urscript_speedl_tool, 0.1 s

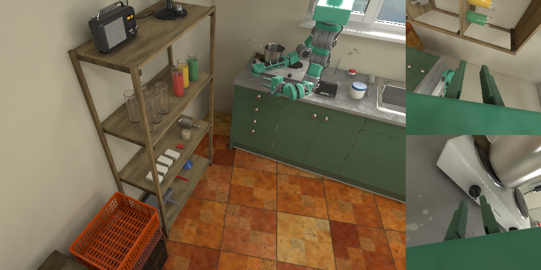R 516 1241 2150, 38 47 80, 61 -78 16, 27. L 361 915 1452, -60 20 78, -12 -98 16, 30. Base. Camera 2218, 0 69 73, 100 1 0

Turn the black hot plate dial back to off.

speedl(in_tool([-0.013, -0.002, 0.071, -0.01, 0.03, 0.05]), a=5) # right
rq_move(190) # right
speedl(in_tool([0.000, 0.000, 0.000, 0.00, 0.00, 0.00]), a=5) # left
rq_move(181) # left
set_base([0.000, 0.000, 0.00])
